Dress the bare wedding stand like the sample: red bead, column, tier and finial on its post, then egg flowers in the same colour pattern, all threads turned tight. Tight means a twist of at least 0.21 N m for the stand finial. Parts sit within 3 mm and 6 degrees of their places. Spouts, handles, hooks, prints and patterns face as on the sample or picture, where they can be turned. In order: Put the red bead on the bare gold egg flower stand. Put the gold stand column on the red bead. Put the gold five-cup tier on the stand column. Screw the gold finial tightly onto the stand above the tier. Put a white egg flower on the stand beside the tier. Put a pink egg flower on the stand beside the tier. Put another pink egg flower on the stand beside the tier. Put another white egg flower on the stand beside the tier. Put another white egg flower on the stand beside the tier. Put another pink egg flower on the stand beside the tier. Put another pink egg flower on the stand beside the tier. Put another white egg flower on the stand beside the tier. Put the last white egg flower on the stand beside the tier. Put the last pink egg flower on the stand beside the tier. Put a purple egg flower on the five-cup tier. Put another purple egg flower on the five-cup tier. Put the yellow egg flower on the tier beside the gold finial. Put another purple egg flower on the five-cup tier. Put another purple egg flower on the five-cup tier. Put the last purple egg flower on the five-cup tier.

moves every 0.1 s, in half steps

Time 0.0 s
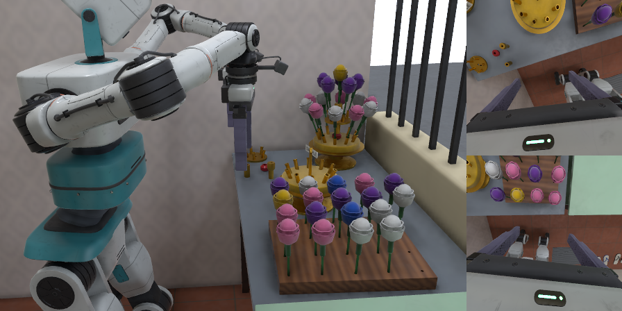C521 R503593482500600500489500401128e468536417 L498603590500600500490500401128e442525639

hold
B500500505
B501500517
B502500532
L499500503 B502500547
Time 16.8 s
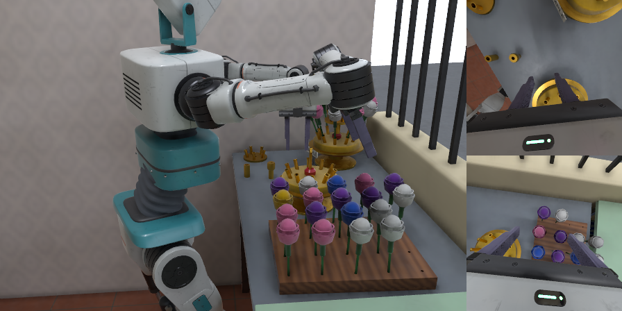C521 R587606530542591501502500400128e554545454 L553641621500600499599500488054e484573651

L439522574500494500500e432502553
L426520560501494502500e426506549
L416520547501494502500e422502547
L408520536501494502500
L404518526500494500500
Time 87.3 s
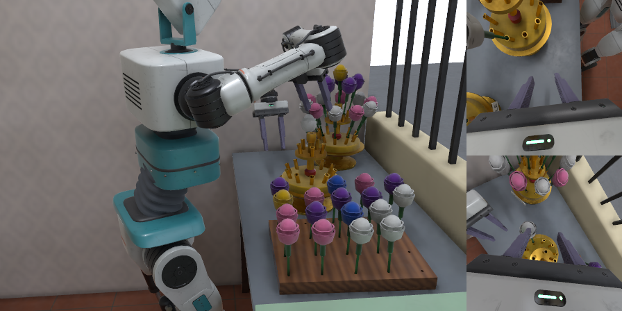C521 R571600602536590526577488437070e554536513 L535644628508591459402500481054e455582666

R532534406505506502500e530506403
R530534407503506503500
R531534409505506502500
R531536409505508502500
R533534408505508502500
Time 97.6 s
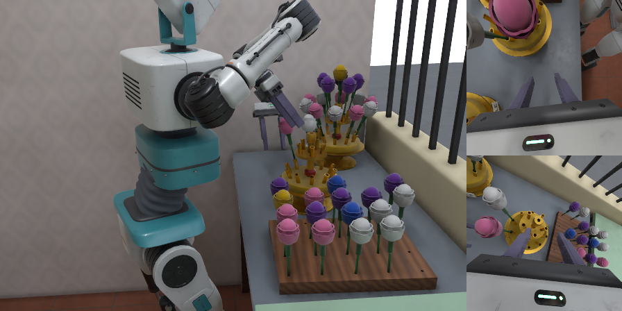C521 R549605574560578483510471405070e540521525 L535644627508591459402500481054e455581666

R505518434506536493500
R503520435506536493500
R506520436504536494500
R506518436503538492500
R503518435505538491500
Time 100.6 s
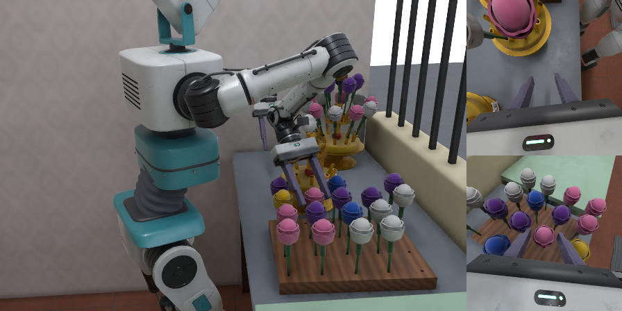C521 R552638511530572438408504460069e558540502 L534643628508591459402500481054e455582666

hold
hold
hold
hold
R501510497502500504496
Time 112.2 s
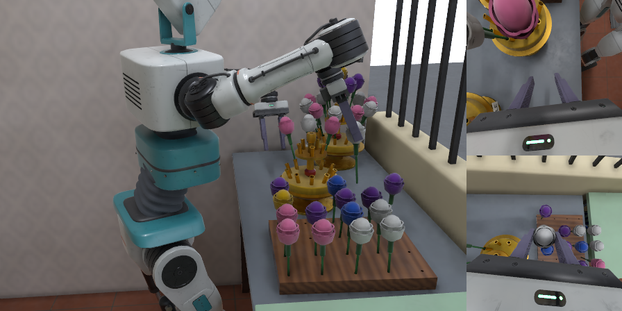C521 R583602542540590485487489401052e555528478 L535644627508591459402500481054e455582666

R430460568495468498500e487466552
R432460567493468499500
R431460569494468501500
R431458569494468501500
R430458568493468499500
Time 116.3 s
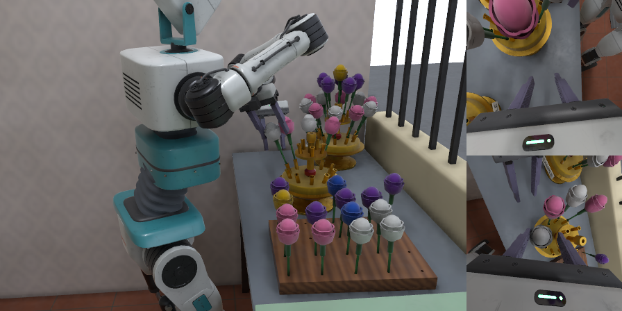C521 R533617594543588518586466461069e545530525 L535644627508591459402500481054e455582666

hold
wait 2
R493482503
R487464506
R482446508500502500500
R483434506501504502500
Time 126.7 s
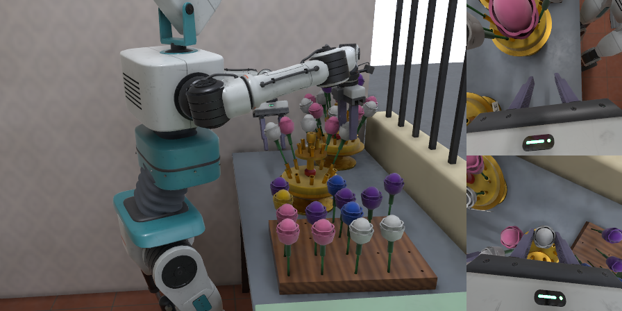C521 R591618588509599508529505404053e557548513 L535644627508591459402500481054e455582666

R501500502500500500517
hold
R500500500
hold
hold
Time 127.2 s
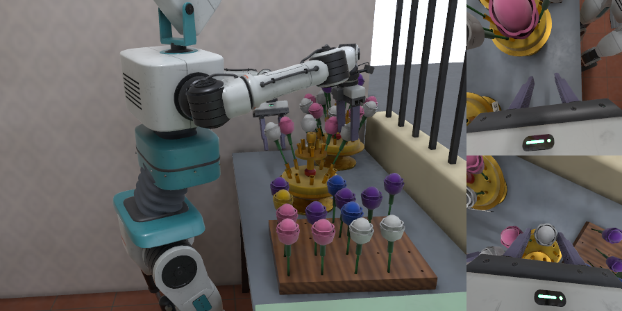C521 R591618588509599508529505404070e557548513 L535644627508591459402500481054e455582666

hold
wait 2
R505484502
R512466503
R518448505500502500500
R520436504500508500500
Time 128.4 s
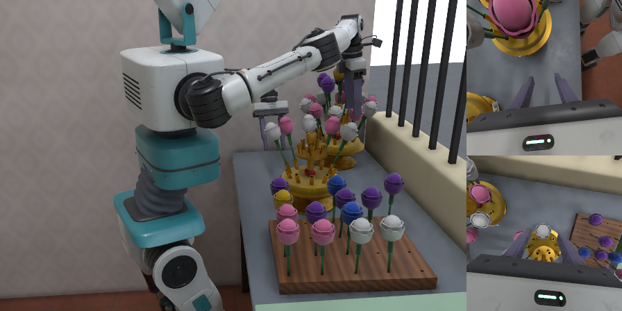C521 R594597586512599502502502400070e553538517 L535644628508591459402500481054e455582666

R471504452495536498500
R467514447496536500500
R465516443496536500500
R464518442496536500500e508484450
R463516444496536500500
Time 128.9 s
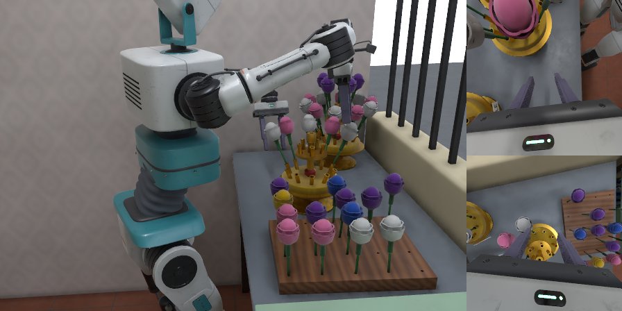C521 R585600571513599494467498405070e556534503 L535644627508591459402500481054e455582666

R463516444496536500500
R465516443495536498500
R465518443493538499500
R463516444494538501500
R463516444496536500500
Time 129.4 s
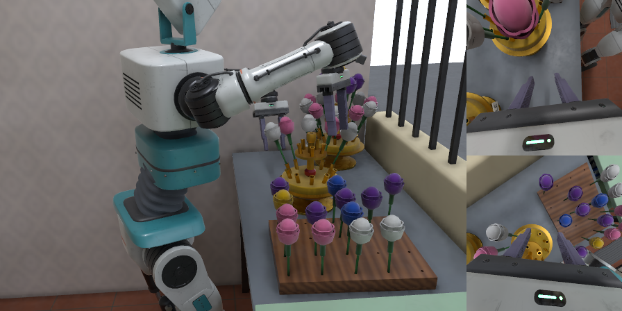C521 R575604555511598485437495423070e557532491 L535644627508591459402500481054e455582666

R463516444496536500500
R462516445496536500500
R462516447495536498500e496492467
R464518446495536498500e496492467
R463516444496536500500e497498464
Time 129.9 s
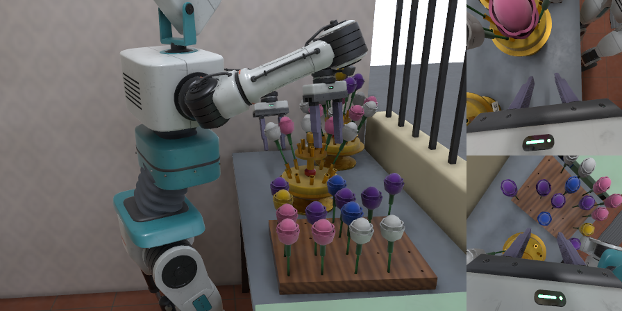C521 R564609540506597478414494449070e557531481 L535644628508591459402500481054e455581666

R463516444496536500500e496500462
R462516445496536500500e494502463
R462516445496536500500
R462516447495536498500
R462516447495536498500
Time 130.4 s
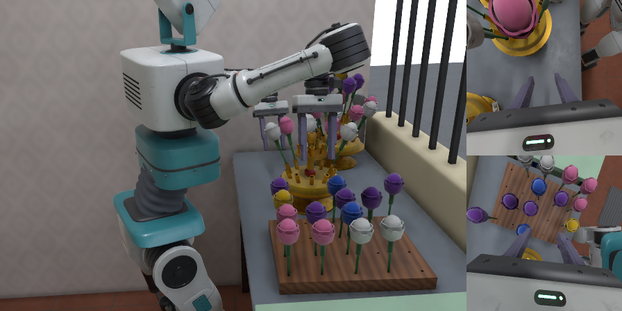C521 R554614524499596474402494482070e555531469 L535644627508591459402500481054e455582666

R462516447495536498500
R462516445494536501500
R462516445496536500500e486506460
R464518446495536498500
R462516447495536498500
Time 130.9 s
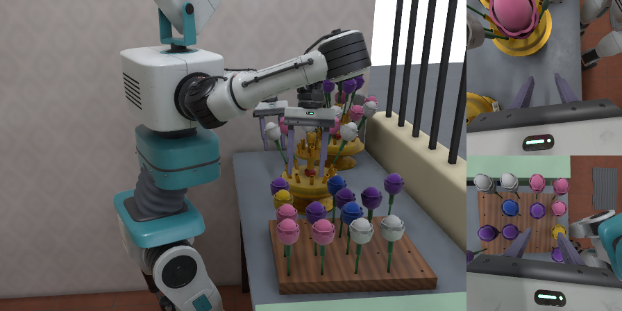C521 R544618511492595471401496514070e552533457 L535644627508591459402500481054e455582666

R462516447496536500500
R462516447496536500500
R462516445495536498500e477544440
R463518449495536498500
R468528455496530500500
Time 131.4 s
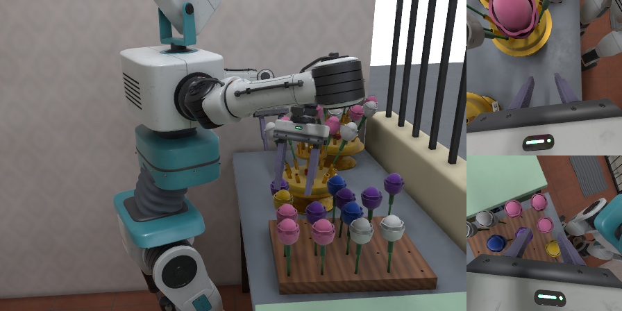C521 R533623496483595472412498547070e545543440 L535644627508591459402500481054e455582666

R475538465496522500500e482544466
R486552480497512499500e495544485
R495562494e507538501
R500556500500500500500
R501542502
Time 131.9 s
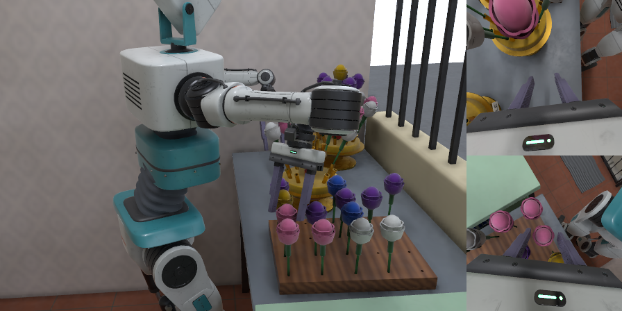C521 R529637490479594472419500559070e544553436 L535644627508591459402500481054e455582666

R501522502
hold
hold
R501498497
R502498495500500500480
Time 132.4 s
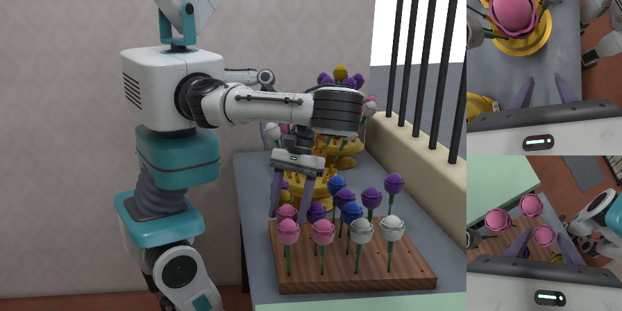C521 R529640490480594473419500559070e544554437 L535644628508591459402500481054e455582666

R500500496
hold
hold
hold
hold
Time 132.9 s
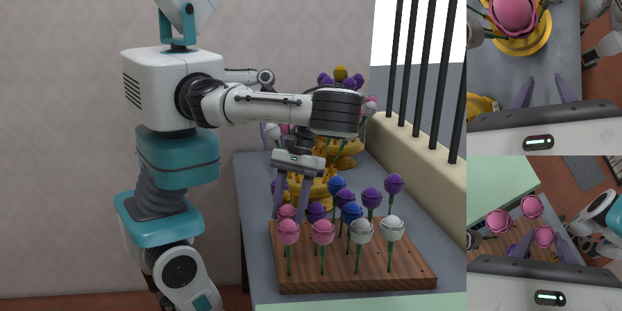C521 R529640489480594473419500559053e544554436 L535644627508591459402500481054e455582666

hold
R500500500500500500496
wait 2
R500484500
R500464500
R502444499499502498500
R503430501501502497500
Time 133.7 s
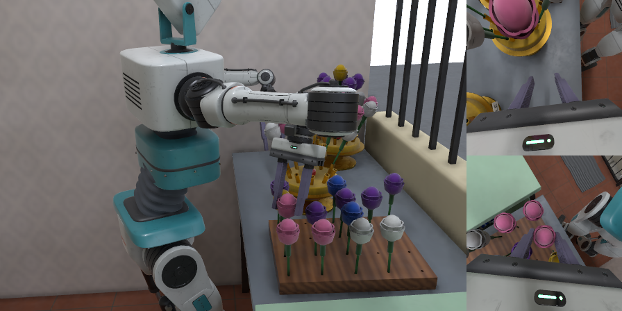C521 R530631489481594473420501560053e542553434 L535644627508591459402500481054e455582666

R510418513502504495500
R520412528500506491500
R532426551499506489500e527444545
R543446570501506488500
R551468582502506490500
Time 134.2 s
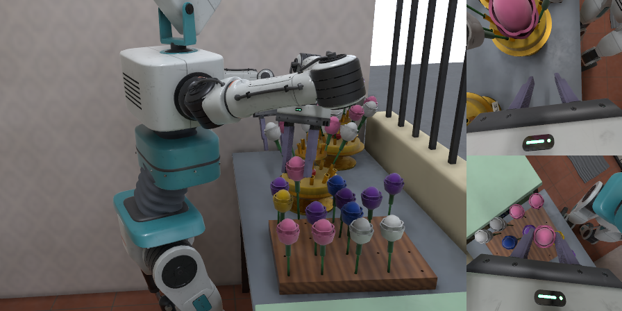C521 R538611502488596475424507564053e546542442 L535644628508591459402500481054e455582666

R551484587502506490500
R547492593504506489500
R540494596504506489500
R526494600503506488500e523470593
R514494602505506487500e515470594
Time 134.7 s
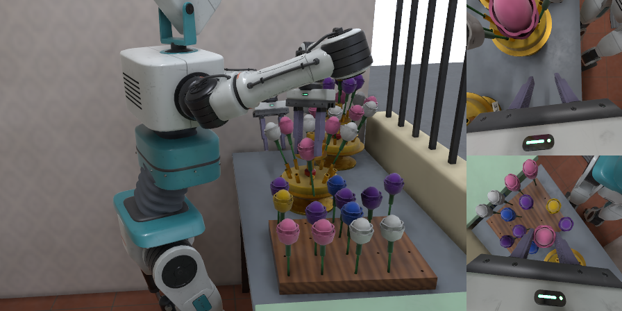C521 R548609528496597477428513569053e555533467 L535644627508591459402500481054e455581666

R497492603505506487500e509476595
R480494600504506489500e500478597
R463494592504506489500
R450492587504506489500
R440492580504504489500
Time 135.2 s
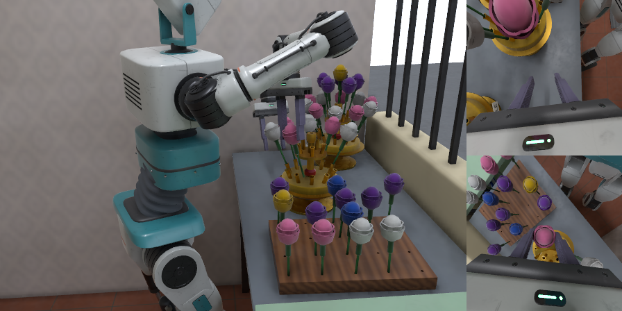C521 R541607552505598480434518573053e554527494 L535644627508591459402500481054e455582666

R437494578503504492500
R438494575503506492500
R445496567503504492500
R464504545504502494500
R483512525
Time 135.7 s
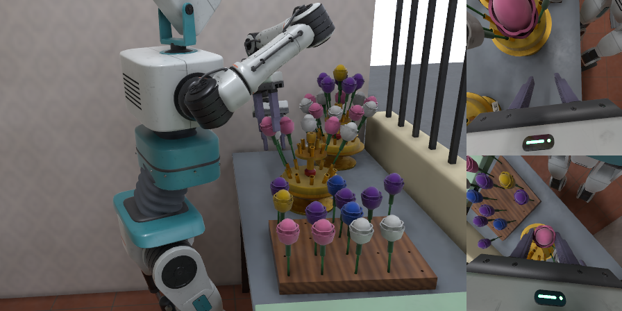C521 R525607571512598482438522575053e547524516 L535644628508591459402500481054e455582666

R498512510
hold
R500500500
hold
R500500500
R504506500501500497500
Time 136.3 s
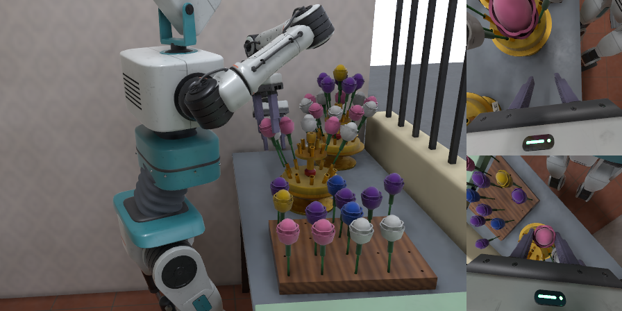C521 R525608572512598482438521576053e546524517 L535644627508591459402500481054e455582666

R508514503
R510518502501500497500
R510520502
R510524502
R510526502
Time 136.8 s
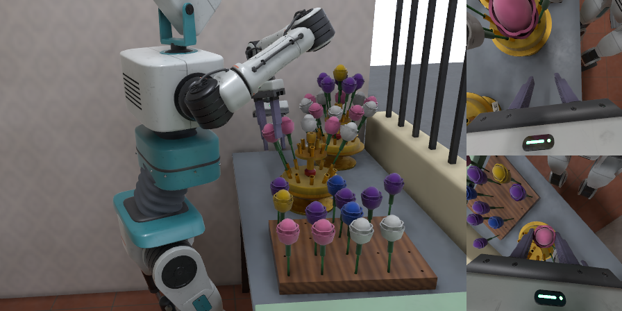C521 R528613572514598483439522576053e547527518 L535644627508591459402500481054e455582666

R510524502
R510522502
R505514502
hold
R500500500
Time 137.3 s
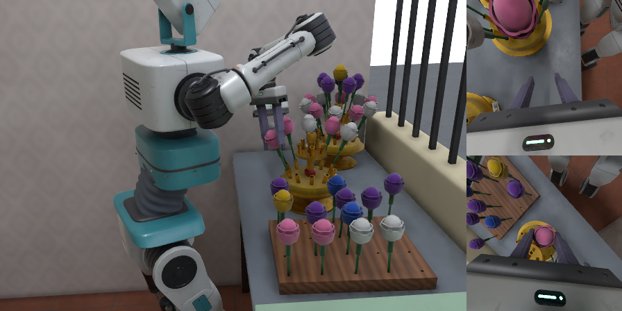C521 R529618573514597482439522576053e548529519 L535644627508591459402500481054e455582666

hold
R500500500500500500517
hold
hold
hold
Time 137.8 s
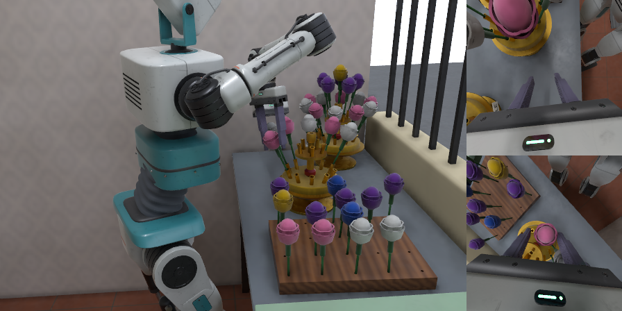C521 R529618573514597482439522576070e548529519 L535644627508591459402500481054e455582666

hold
hold
R495484498
R488466497
R480446496501502502500
R479438492501506502500e488464484
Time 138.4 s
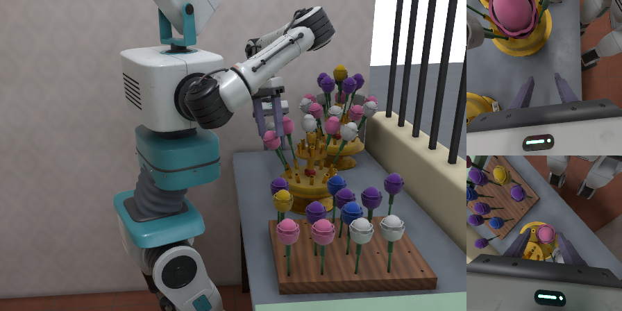C521 R526609572513598483439521577070e547526517 L535644627508591459402500481054e455582666

R486446474502516508500
R493466451504526514500
R499494426505532515500
R502514409503534516500
R501522403503534516500
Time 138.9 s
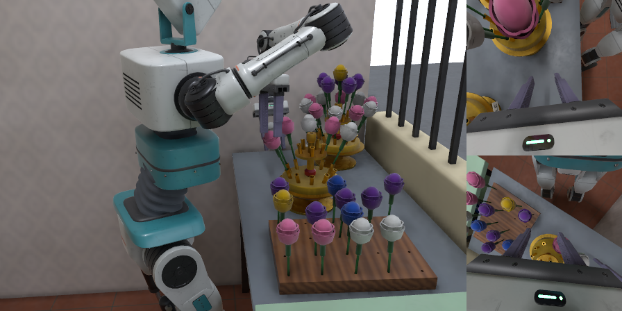C521 R525605554496599486460512591070e552523497 L535644627508591459402500481054e455582666

R501524401505532515500
R501524401505532515500
R501524403502532514500
R502524404502532514500e482540370
R502524404503534516500e466548364
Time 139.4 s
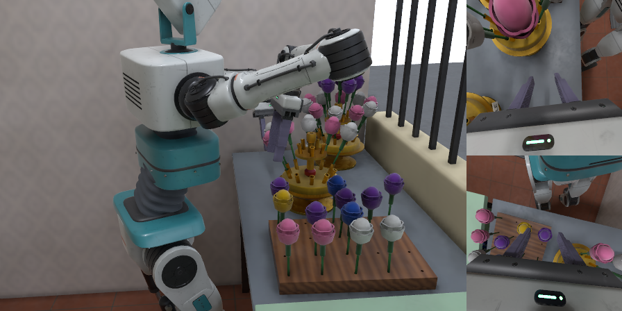C521 R525612527479598495489503599070e553533461 L535644628508591459402500481054e455582666

R501522403503534516500
R503522402502532514500
R504522403502532514500
R504522403502532514500
R506522403502532514500
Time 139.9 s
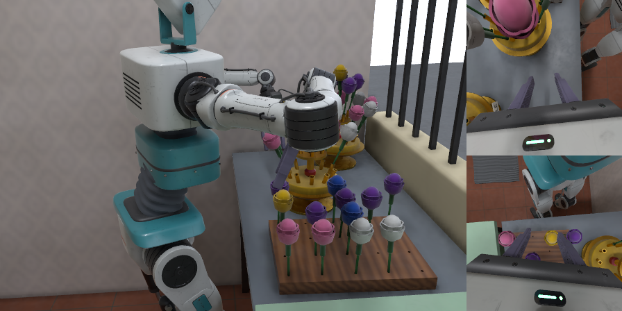C521 R525618500465593509521498598070e532555424 L535644627508591459402500481054e455581666

R506522403503532516500
R506524403502532514500
R505526405502530514500
R504532419501526513500e411528479
R505540434500520509500e439494486
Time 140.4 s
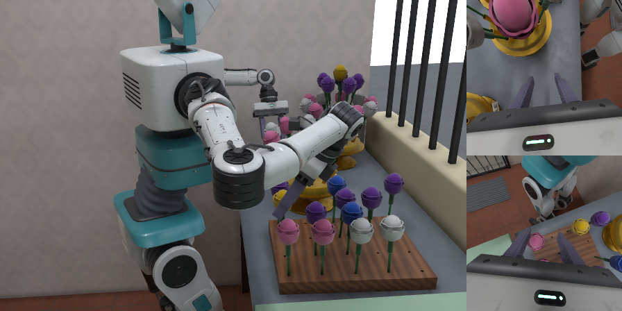C521 R526626477457587525548499587070e500573411 L535644627508591459402500481054e455582666

R504554461498510505500e472476491
R503564488e496482495
R503558497e506492499
R502542499
R502522499
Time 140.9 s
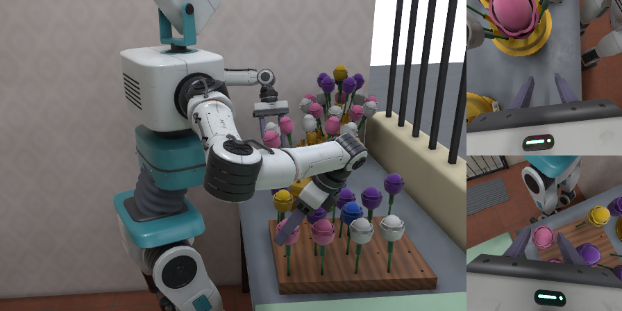C521 R526639473456586525551500586070e498570410 L535644627508591459402500481054e455582666

hold
hold
hold
R500498500500500500480
hold
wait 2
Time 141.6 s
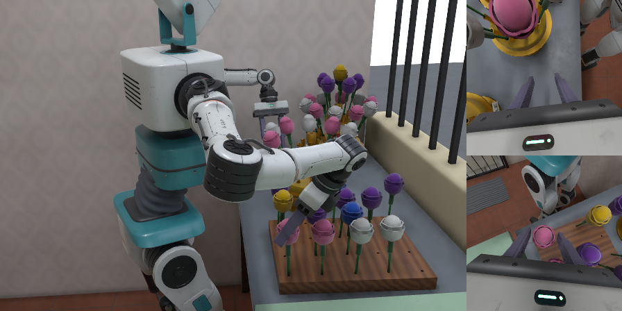C521 R527640473456586525551500586060e498570410 L535644627508591459402500481054e455582666

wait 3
R498502501500500500496
hold
R500500500
hold
R500492500
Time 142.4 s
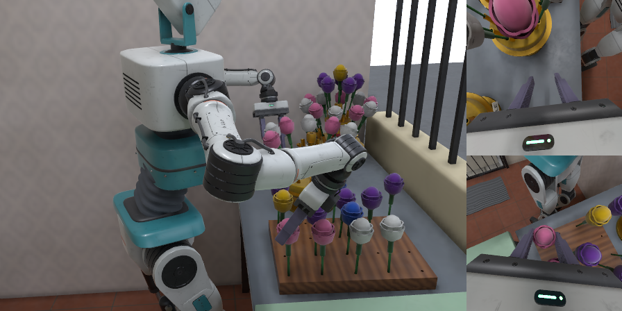C521 R527640473457586525551500586053e498570410 L535644627508591459402500481054e455582666

R498476501
R499454503500502500500
R499434503501504502500e494508501
R500416504503506505500
R502402510502510508500
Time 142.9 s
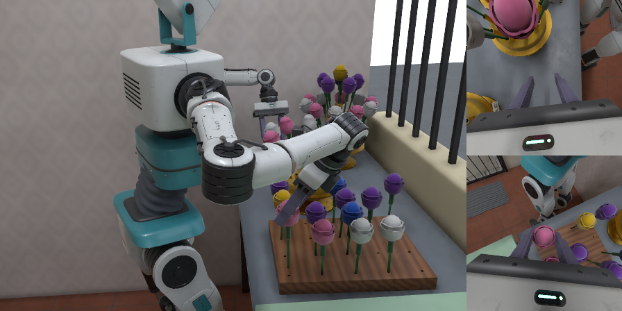C521 R526628474457586527553500585053e496571410 L535644627508591459402500481054e455582666

R509398520501512511500
R520402533503514512500
R532412549503516512500
R543426564503516512500
R550446576503514512500
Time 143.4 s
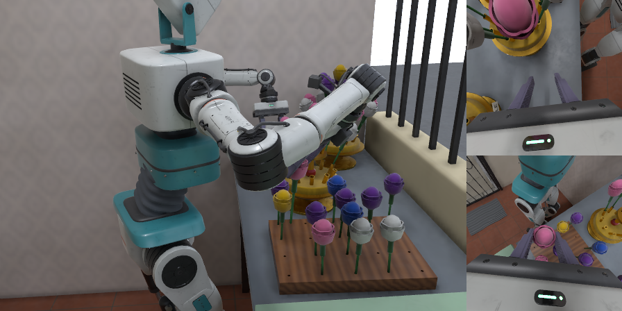C521 R533600484453581535564505577053e511565413 L535644627508591459402500481054e455582666

R556466584502514510500
R560480587502514510500
R561490589503514507500
R561496589503514505500
R562498588503514505500
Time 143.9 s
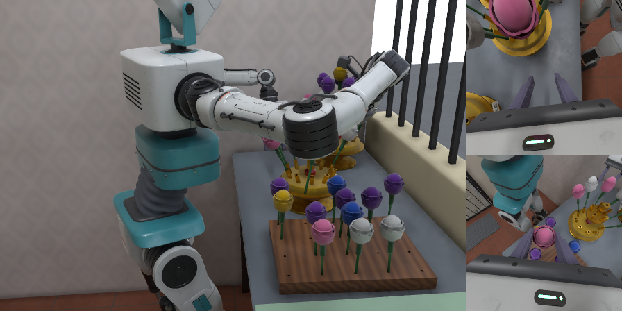C521 R549594508450576542572510568053e533557426 L535644627508591459402500481054e455582666

R562498588503514507500e563478559
R562498588503514507500
R564496587503514505500
R562496588503512505500
R563498590501512506500
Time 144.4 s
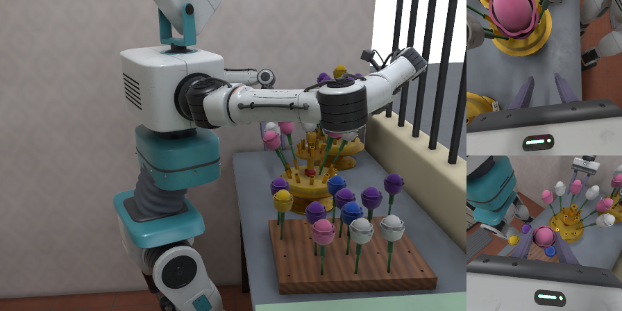C521 R566593533450571549579515560053e550553444 L535644627508591459402500481054e455582666

R563498590501514506500
R562498588503514505500
R563498585503514505500
R564500587503514505500
R564506587503514507500
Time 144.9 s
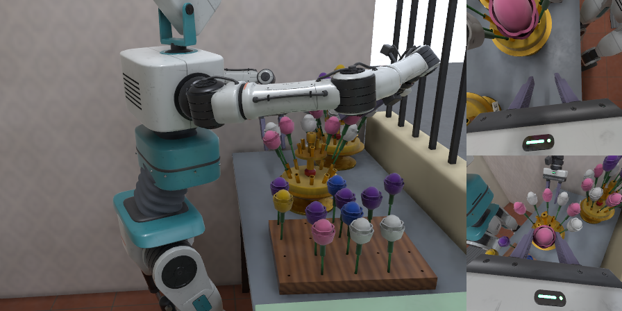C521 R581592555450567555583520552053e561552470 L535644627508591459402500481054e455582666

R553528572502514508500
R535558548501514506500
R519568522502512504500
R505554506
R499532503500504500500
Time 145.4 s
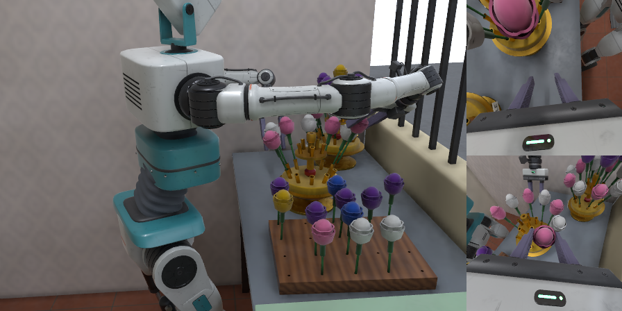C521 R591603569452563561587525542053e563560483 L535644627508591459402500481054e455582666

R498514501500502500500
hold
hold
hold
R496506502497500499500
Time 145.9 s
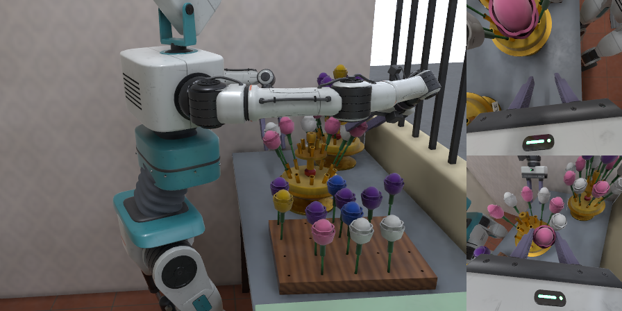C521 R591606569453563562588525542053e563561482 L535644627508591459402500481054e455582666

R492514502497498497500
R490518502497498499500
R490522502
R491526504
R491528504
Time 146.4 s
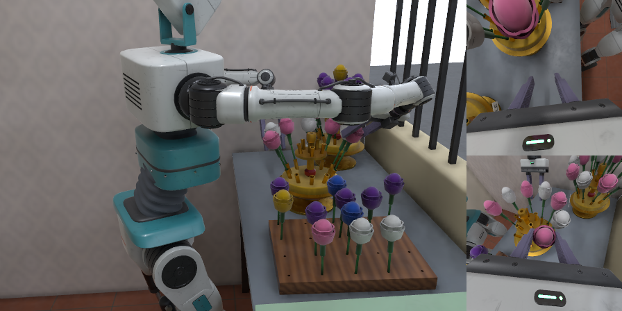C521 R588612570453564560587525542053e563562482 L535644627508591459402500481054e455582666

R491526504
R493520503
R494512501e501496497
Le500498500
R500500500
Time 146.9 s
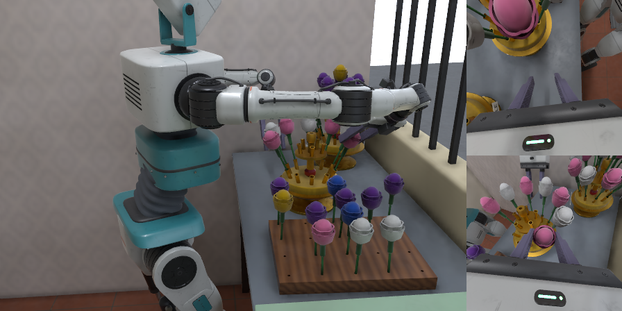C521 R587616571453564560587525542053e563563481 L535643627508591459402500481054e455582666

hold
R500502500500500500517
hold
hold
hold
hold
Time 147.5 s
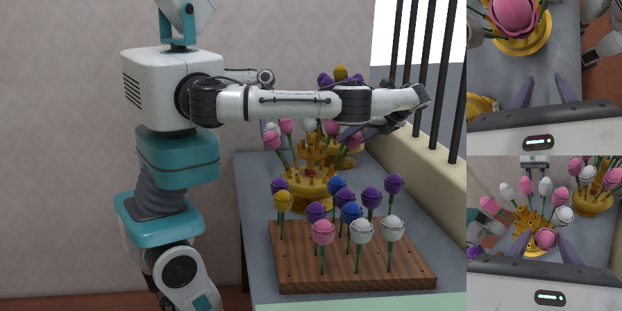C521 R587616571453564560587525542067e563563481 L535644627508591459402500481054e455581666

hold
hold
hold
R505482497
R513464494
R519446493
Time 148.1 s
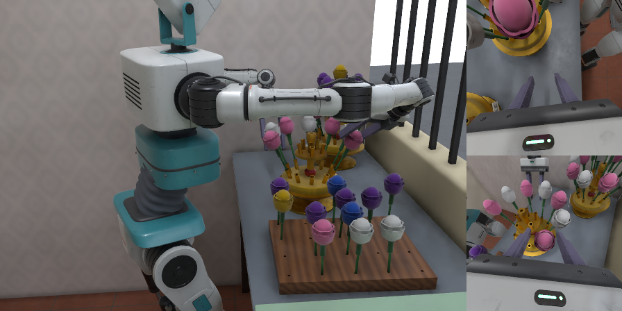C521 R588612570453564560588525542070e563561481 L535644627508591459402500481054e455581666

R516438488499500498500
R507450462495504494500
R492472431493506490500
R482498409493506490500
R478518400494506492500
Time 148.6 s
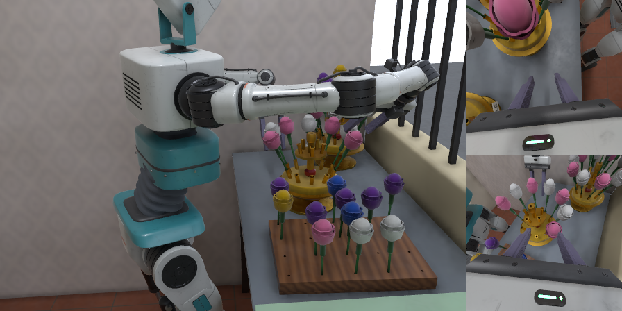C521 R588603554461571559591520537070e560554466 L535644627508591459402500481054e455581666

R477528398494504492500
R479528397493504490500
R479528397493506490500
R477526398492506493500
R477526398492504493500
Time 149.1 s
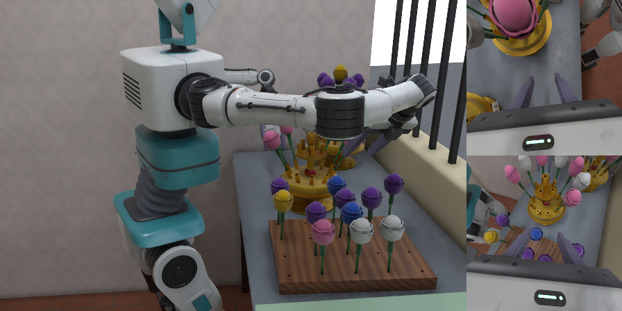C521 R582611525471577557595513530070e547556439 L535644627508591459402500481054e455581666

R478526400494504492500
R479526397494504492500
R479526397491504491500
R479528397491504491500
R477526398494506492500
